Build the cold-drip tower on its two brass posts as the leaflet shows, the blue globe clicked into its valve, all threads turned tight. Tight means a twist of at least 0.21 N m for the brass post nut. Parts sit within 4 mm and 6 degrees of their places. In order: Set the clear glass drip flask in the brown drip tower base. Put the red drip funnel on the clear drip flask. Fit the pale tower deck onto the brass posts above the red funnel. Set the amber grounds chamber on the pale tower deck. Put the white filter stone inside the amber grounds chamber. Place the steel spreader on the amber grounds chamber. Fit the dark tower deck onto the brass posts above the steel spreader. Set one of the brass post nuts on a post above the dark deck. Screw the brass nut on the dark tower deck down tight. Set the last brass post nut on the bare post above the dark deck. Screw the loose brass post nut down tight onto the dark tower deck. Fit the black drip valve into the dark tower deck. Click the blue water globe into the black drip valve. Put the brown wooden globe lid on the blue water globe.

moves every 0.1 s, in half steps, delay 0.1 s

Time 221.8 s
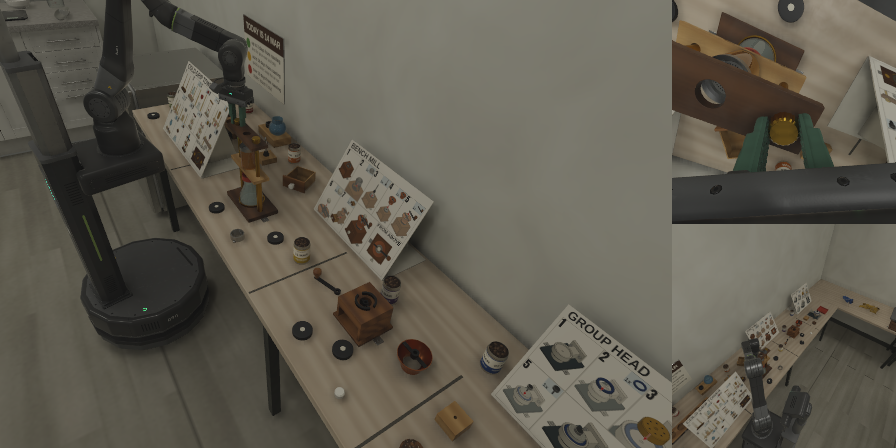C540 R428669583500600500412500548027e349566603

hold
R496498501500502500517
hold
hold
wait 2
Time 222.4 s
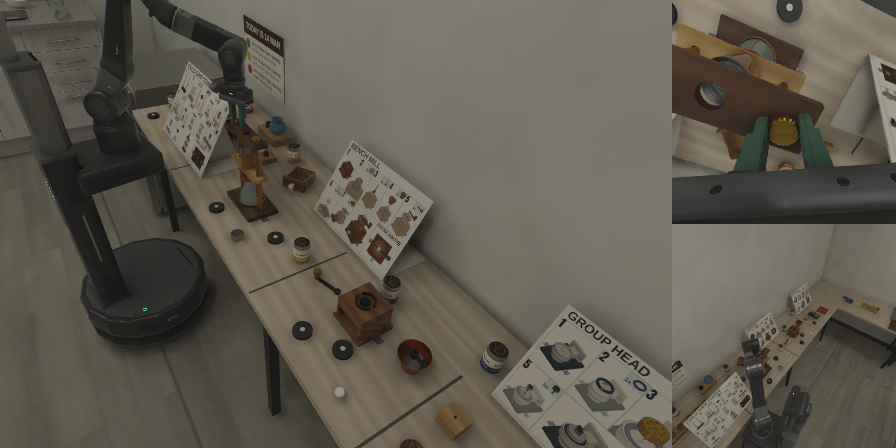C540 R428669583500600500413500549031e349566603

hold
R499492501
R499476501
R487466504500492500500
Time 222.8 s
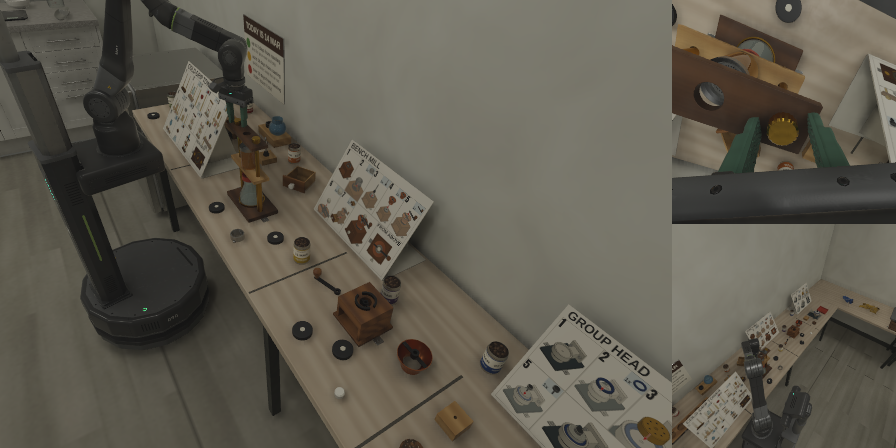C540 R428668583500600500413500549044e349565603

R469466504500482500500
R453474507500472500500
R446482508500466500500
R441488510500464500500
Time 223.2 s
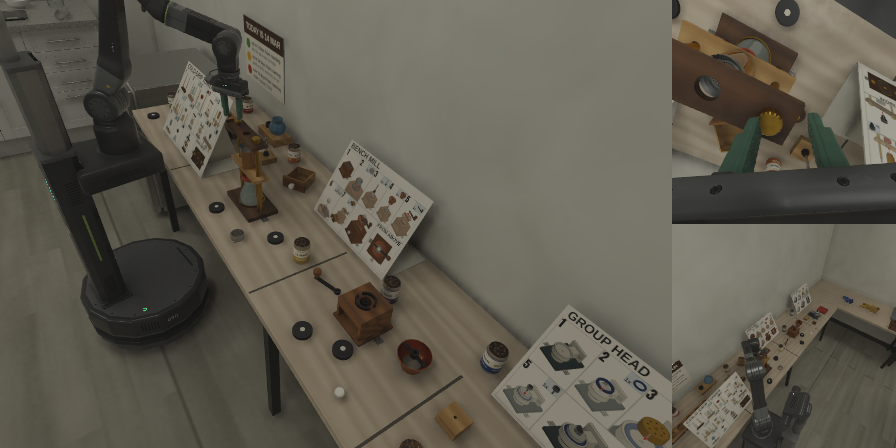C540 R423662584500600500408500539044e341563603

R441490510500464500500
R447490510500468500500
R457492506500474503500
R471496504500482503500
